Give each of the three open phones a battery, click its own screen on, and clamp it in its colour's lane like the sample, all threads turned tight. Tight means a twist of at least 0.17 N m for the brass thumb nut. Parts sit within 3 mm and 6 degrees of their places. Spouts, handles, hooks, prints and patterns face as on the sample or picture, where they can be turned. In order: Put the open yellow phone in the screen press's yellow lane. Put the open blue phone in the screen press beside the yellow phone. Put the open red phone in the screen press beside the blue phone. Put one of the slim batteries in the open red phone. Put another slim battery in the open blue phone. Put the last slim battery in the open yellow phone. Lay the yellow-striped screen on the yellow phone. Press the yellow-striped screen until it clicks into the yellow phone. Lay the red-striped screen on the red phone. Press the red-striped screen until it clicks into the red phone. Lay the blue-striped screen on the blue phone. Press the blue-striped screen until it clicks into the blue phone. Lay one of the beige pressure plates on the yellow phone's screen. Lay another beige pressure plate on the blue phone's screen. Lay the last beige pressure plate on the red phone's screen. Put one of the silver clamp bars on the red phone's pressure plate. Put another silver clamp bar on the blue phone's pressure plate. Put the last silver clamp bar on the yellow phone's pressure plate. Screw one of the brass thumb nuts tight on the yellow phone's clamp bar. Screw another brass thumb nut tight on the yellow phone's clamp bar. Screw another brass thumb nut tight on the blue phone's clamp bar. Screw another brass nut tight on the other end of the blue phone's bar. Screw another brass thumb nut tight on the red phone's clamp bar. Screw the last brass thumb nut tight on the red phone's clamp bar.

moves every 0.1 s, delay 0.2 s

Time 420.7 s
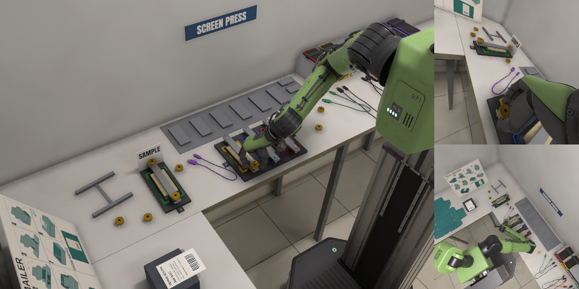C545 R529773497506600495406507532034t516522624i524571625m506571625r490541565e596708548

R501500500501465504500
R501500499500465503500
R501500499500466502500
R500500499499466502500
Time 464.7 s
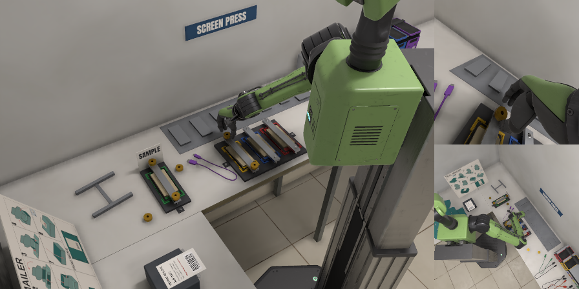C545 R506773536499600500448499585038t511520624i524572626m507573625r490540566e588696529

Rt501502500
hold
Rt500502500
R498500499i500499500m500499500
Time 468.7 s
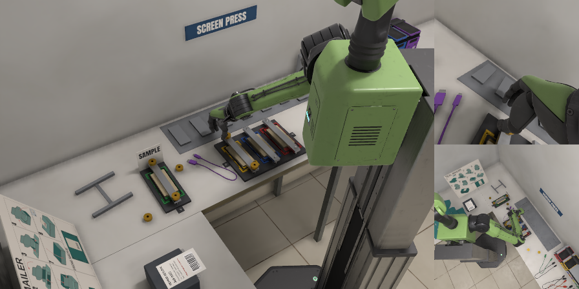C545 R498772536498600502444498583036t515520624i524571626m507572625r490540566e584701526

R519492496500494500500t499501500
R531498493498493498500
R523503494498493498500
R509506497499493499500
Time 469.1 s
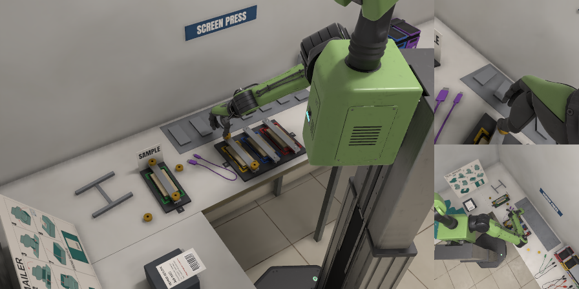C545 R502769535498600503437496577034t515522624i524571626m507572625r490540566e586695530

R501510499499493499500
R500512500500493499500
R500508500
hold
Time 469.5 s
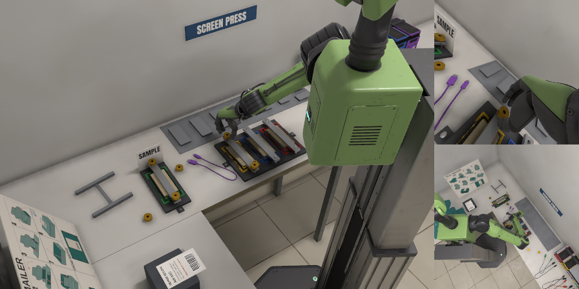C545 R507771534499600501430499571034t515522624i524571626m507572625r490540566e589690533

hold
Rt500503500i500495500m500496500
Rt500511500i500488500m500488500
Rt500511500
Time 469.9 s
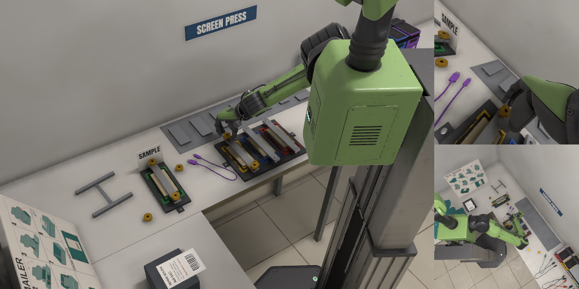C545 R507773534500600501427499569034t515522624i524571626m507572625r490540566e590691532

Rt500508499i499496499m500496499
Rt502519493i499494496m499494495r500500497
Rt503532486i498487494m499487492
R500500500t503533485i498485494m499485493r500500497
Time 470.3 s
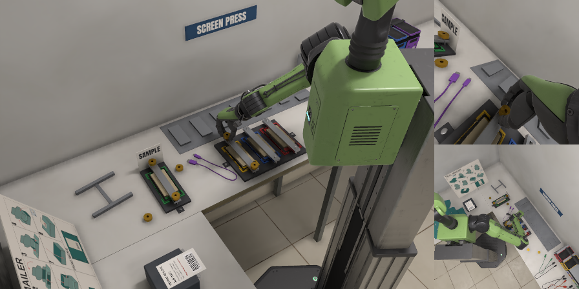C545 R506773534500600501427499569021t515527625i524563626m507564626r490540566e590691532

Rt503533485i497484494m499484493r500500497
R499499501500501500500r500500497
R499500501500507500500t502532486
R499500501499514500500r500500497
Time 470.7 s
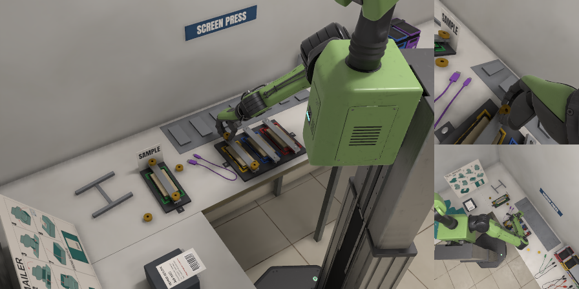C545 R507773534500600501427499569017t517531624i523562624m506564624r490540562e590691532

R499499501499518500500
R499499500499519499500
R499500500499519499500r500501498
R499499500499518500500
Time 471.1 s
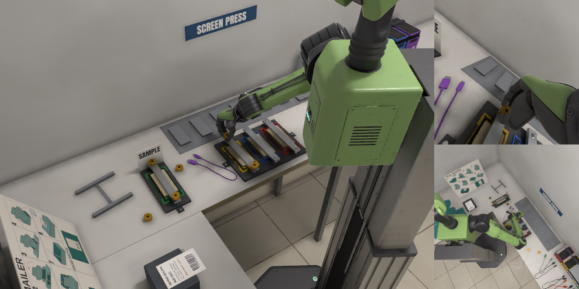C545 R506773534500600499443500582017t516531624i523562624m505564624r490540558e589696529

R499499500499518500500
R499500500499519499500t502532486i499486495r500501499
R500499500499519499500
R500499500500518500500
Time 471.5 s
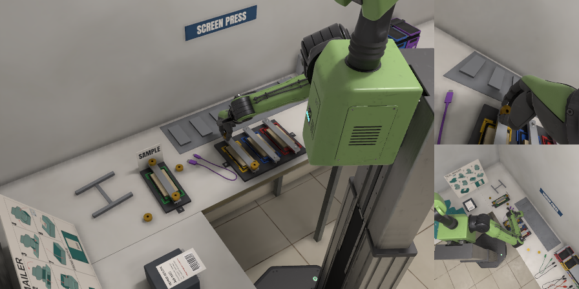C545 R506773534500600498469502595017t515531624i523561624m505564624r490541557e585702523

R500500501500518500500
R500500500500518499500
R501500500500518499500t507533485i497490496m500482492r499501499
R501500500500518500500
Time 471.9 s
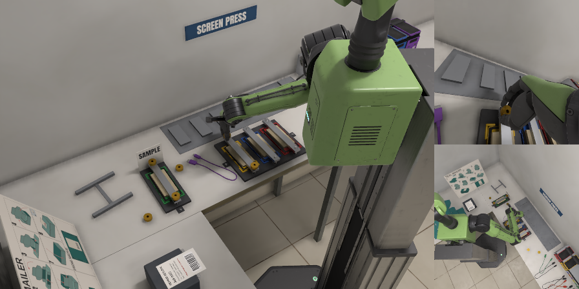C545 R506773534500600497496503600016t511530624i524559624m506565625r490542556e580708519

R501499500501519500500
R501499500501519499500
R501500500501518499500t510533485i498489496
R502500499502517500500
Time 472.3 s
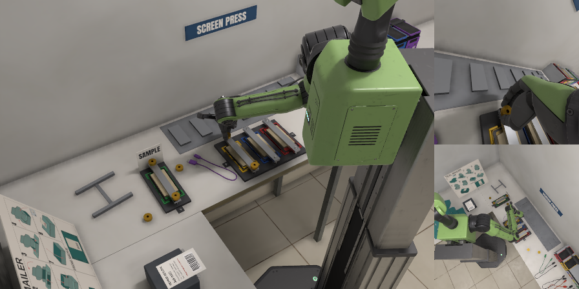C545 R505773534500600498524502597017t510531623i523559624m508565625r489543555e574712515

R502499499501511500500
Rt512533485m497480491
R502500499
Rt513533485
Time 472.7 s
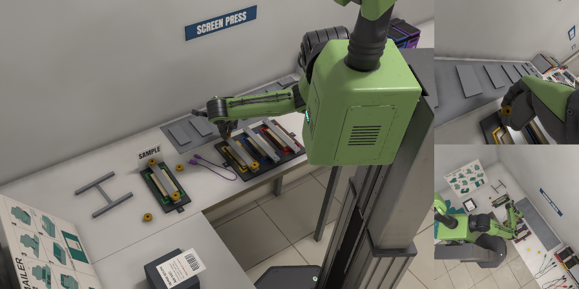C545 R505773534500600500542501591016t509531623i523559624m508566625r489543555e569714513

Rt510526490i499492497m500484493
R503500499t503509498i500497499m501494498
R504500499t498499500i500501500m501501500
Rt498498500i499502500m499502500
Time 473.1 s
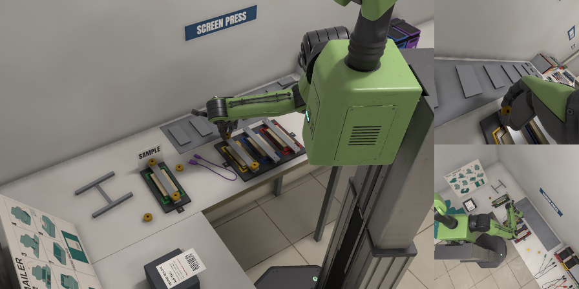C545 R505773535500600500542500591017t512531624i523559624m506566625r489543555e569714513

R503500499500498500500t498498499i499503500m499503500
R503500499499486500500t499497499i499503500m500504500
R502500499498473500500t502493500i500508500m500505500r500498504
R501500499498467500500t504493501i500509501m500502500r501497506
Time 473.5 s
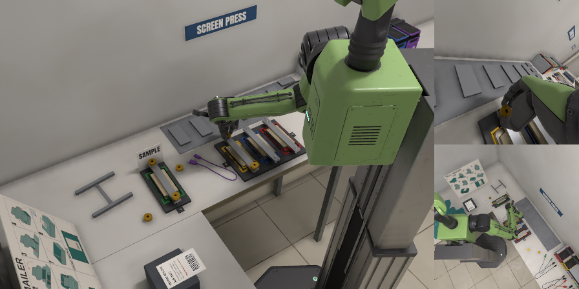C545 R506773534500600500541500591023t510527624i523562625m506568625r489543555e570714513

R500500499499466501500t504496501r501497507
R499500499500467501500t503500501i500503501r500499506
R499500499501467501500r500500505
R500500499501468501500
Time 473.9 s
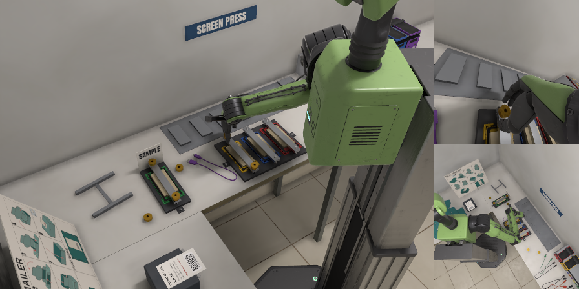C545 R507773534500600498491503600036t514521624i523572625m506572625r490540562e580708519

R501500499501468501500
R501501500502467501500
R500500499501470501500t500505500i500495500m500496500
R500500499500481501500t500512500i500488500m500488500
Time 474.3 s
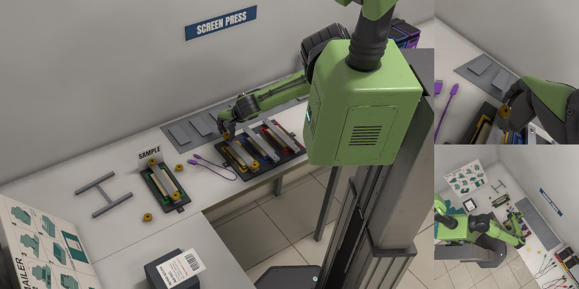C545 R507773534500600500445500583035t515522625i523572626m506571625r490540566e588698527

Rt501510498i500495499m500496499
Rt500501500i500496500m500498500
Rt501508498i500495499m500496499
Rt502521493i499487496m499488496r500500498
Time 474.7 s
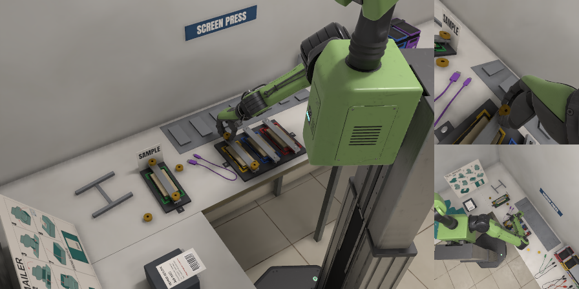C545 R507773534499600501427499568022t515528625i523565626m506565625r490540566e590690532

Rt504533487i498483494m499484493r500500497
Rt503527490i498487495m499488495
Rt502527490m500489495r500500497
Rt501526491r500500497
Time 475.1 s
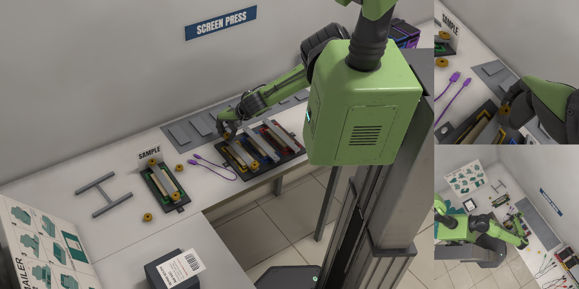C545 R507774534499600500427499568018t516529624i524562625m506563625r490540563e590691532

hold
Rt501528490i498487496m500488495r500500497
R500499500500502500500t501531487i497485495m500486494
R499499500500511499500t502534485i497484494m499485493r500501497
R498500500499522499500t502536484i497483493m499483492
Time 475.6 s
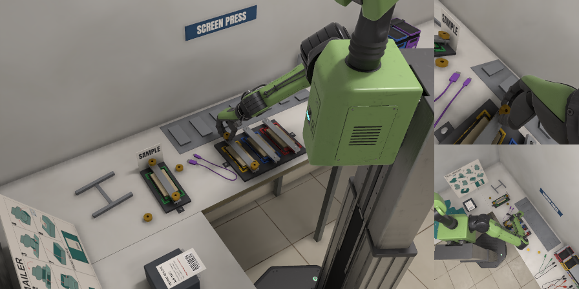C545 R507774534499600500427499568018t516529624i524562625m506563625r490540560e590691532

R498500500499527499500t502532486i497485494m499485493r500501498
R499499500499526499500t504535484i497485494m500483492r500501499
R499499500499516500500r500501499
Rt509535484i498487495m498481491r500502499
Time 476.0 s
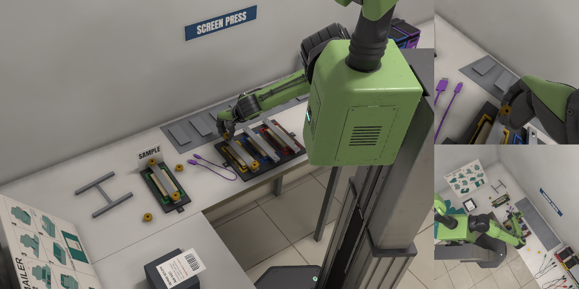C545 R506774534500600499444500583017t513530624i524560625m506564625r490541557e588698527

R501499500500501500500
hold
R501500501500502499500t511535484
R501500501500510499500
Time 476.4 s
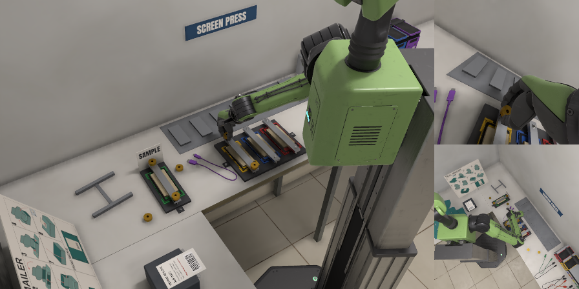C545 R506773534500600498461502592017t510530624i524559624m506565625r490543556e586702524

R501499501499519500500
R501499501499523500500
R500499501500524499500t513535484
R500499501500525499500
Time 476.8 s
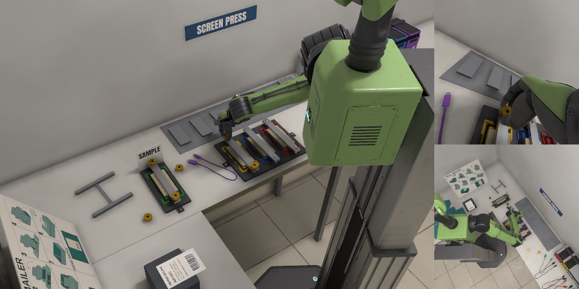C545 R506774534500600498475502597016t510530624i524558624m504565625r490543556e584704522

R501500501500525499500t516534485
R501500501501525499500t517533486i497489496
R502499501502525499500
R502499501502525500500t519532486i496490496
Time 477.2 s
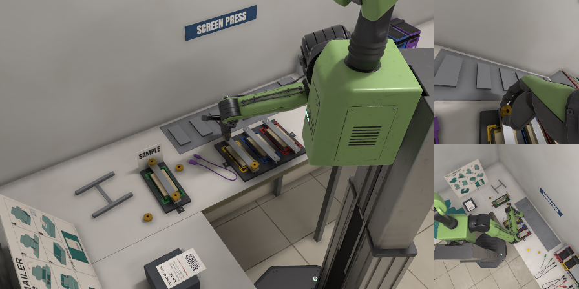C545 R506774534500600497510503599015t507531623i525557624m504565625r490543556e577711517

R502500500503524500500t515525491i497493497m501485494
R502500500502515499500t506509498i499498499m500495498
Rt490497500i501502500m500499500
R505499497t488489502i502505501m499502500
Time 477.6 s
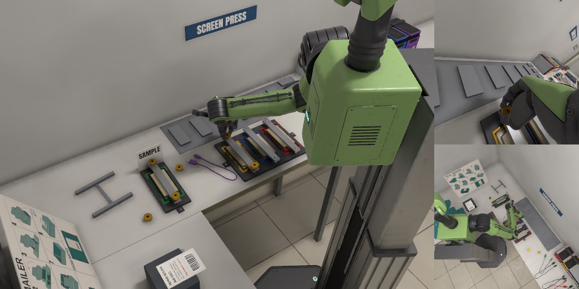C545 R505773535499600500544500590013t518533624i523556624m504566626r490543556e568714513

R505500497500501500500t490490501i501506501m500503500
Rt490495499i501505500m500504499
Rt497492500i500511501m501507500r500498504
Rt501494500i500512501m501504500r500497506
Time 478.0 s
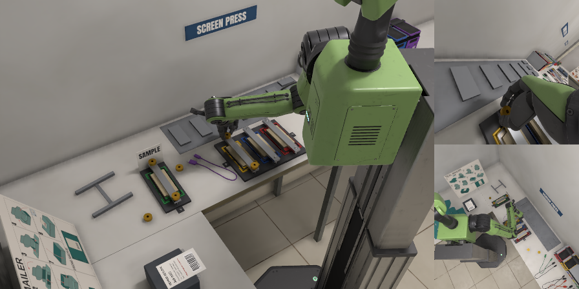C545 R506773535500600501549499587021t512528624i525560624m504567626r490543556e567715512

Rt505497501i498509501m502501500r500498507
Ri498503500r500499506
Rt503501500i499499500r500500504
R501500499t502501500r500500503
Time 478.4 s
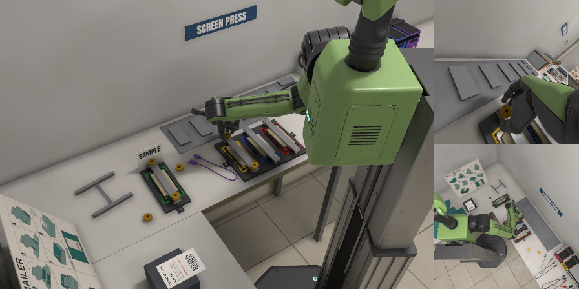C545 R506773535500600501549499587036t511521624i525572625m505572625r490541561e567715512

R502500499r500500502
hold
hold
hold
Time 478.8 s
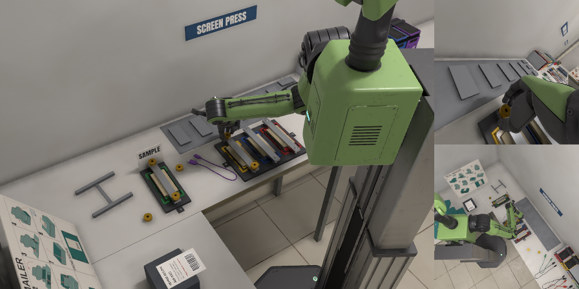C545 R507773534500600501549500587034t514522624i524571625m506572625r490541566e568715512

hold
R499500500500498500500
R499499500498485500500
R500499500497472500500
R501500500498466500500
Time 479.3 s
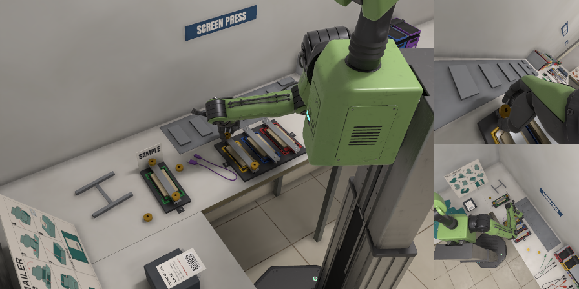C545 R507773534500600501548500588034t515522624i524571625m506572625r490541566e568715512

R501500500499465501500
R500500500500465501500
R499500499500466501500
R500500499501466501500
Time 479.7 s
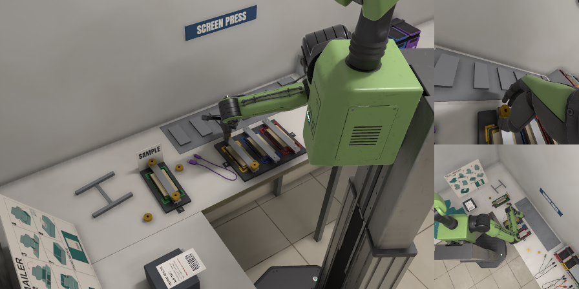C545 R507773534500600497502503600034t515522624i524571625m506572625r490541566e579709518

R500500499501466501500
R500501499501466501500
R500500499501468501500t500504500i500496500m500496500
R500500499501480501500t500512500i500488500m500488500
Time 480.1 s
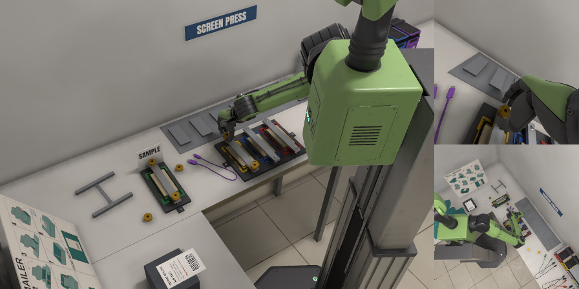C545 R507773534501600499457501590034t515522624i524571625m506572625r490541566e588698527

Rt500507500i500494500m500494500
Rt501510498i499495499m500496499r500500499
Rt502520493i498493497m500493496r500500497
Rt504530488i498487495m499487494
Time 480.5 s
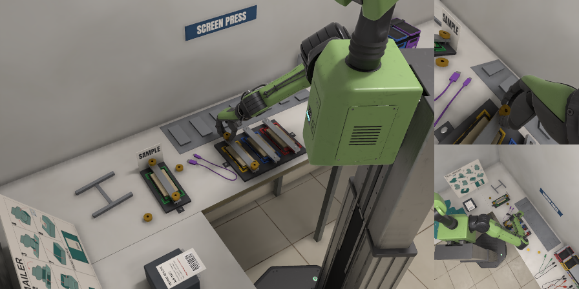C545 R507773534500600501427499568022t515528625i524565626m506565626r490541566e590691532

Rt504530488i498486495m499486494r500500497
Rt504532486i498485494m499485493r500500497
hold
Rr500500497
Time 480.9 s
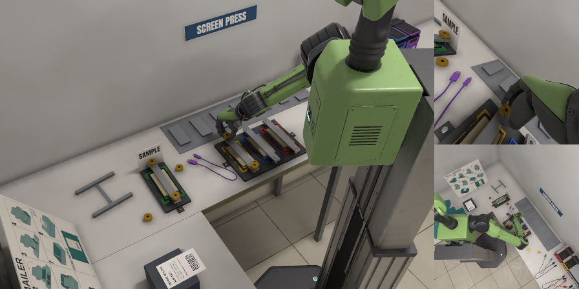C545 R507774534500600501427499568019t514530624i524563625m506564625r490541563e590691532

R499499501500502500500r500500497
R499499501499512500500
R498499500499522499500r500501497
R497499500499527499500
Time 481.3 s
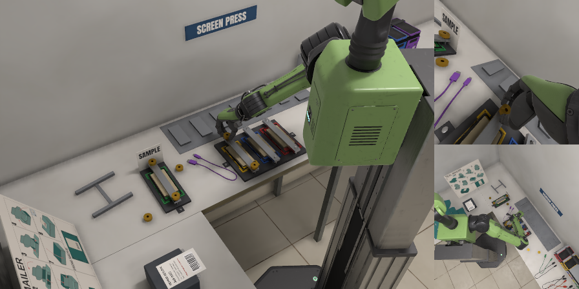C545 R507774534500600501428499569018t514531624i525562624m505564624r490541560e590691532

R498499501499526499500t509532485
R498499500499517500500t512532486r500501499
hold
R499499500500502500500
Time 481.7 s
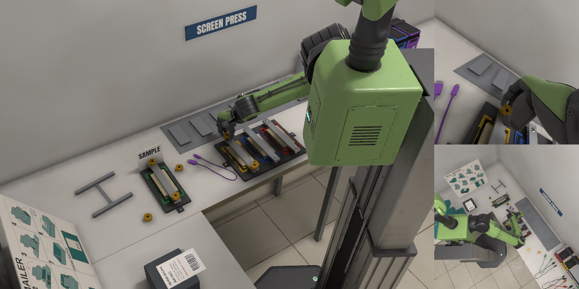C545 R506774534501600499455501590017t508531623i525561624m506564624r490542557e587700525

Rt515532486r500501499
R499499500500503500500
R498499500500511500500t516532485
R498499500499519500500
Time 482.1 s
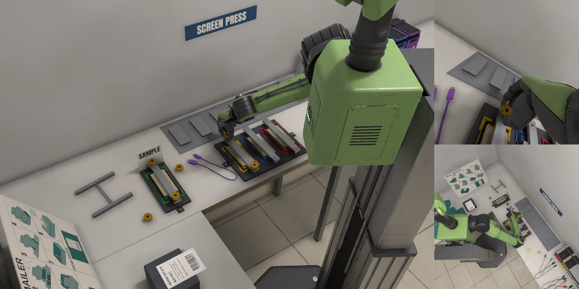C545 R506774534501600498460502592017t507531623i525561624m506565624r490542556e586701524

R498499500499523500500t518533485i496488496
R498499500500524500500
R497499500500524500500
R497499501500524499500t517533485i497485495
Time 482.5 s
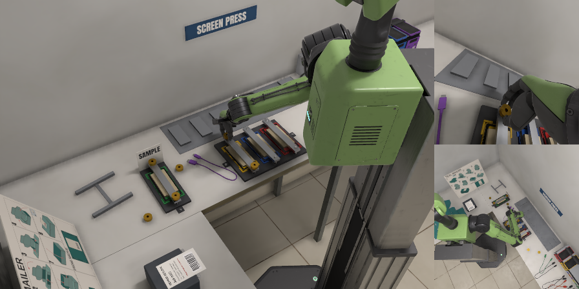C545 R507774534500600497482503598017t507531623i525562624m506564624r490543555e583706521

R499499501501524499500t511533485i497486495
R500500501501524499500t506530486m500483492
R502499498501523499500t493516492i498487495m500483493
R502498496502521500500t495510495
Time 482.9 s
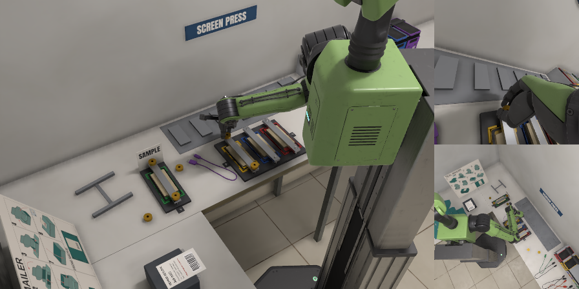C545 R506774534500600497512503599011t525537622i523560624m505565624r490543555e575711516

R502498495501514500500t494501500i500493498m500491497r500499503
Rt491484506i501505501m501502500r500497506
Rt489472508i501513502m501509501r500499507
R503499495500501500500t488468508i501514502m501510501r500498508
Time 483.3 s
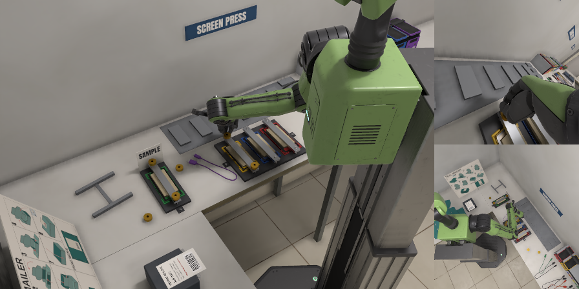C545 R506774536500600500542500591000t527552616i522558624m505561624r490543555e569714513

R503500495t486465507i501510501m500509501
Rt484463506m500503500
Rt483467503r500500501
Rt496494500m500499500
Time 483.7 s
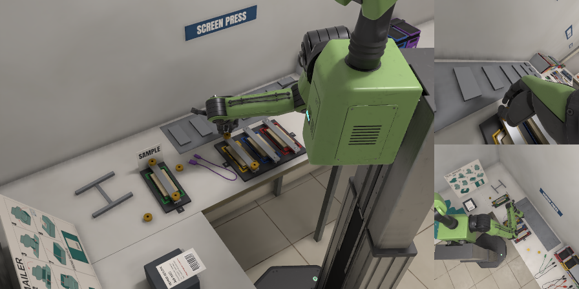C545 R505773535499600500544500590018t524538621i523571626m507571625r490540565e568714513

R501500499t503508500
R501500499t506513500
hold
Rt502505500
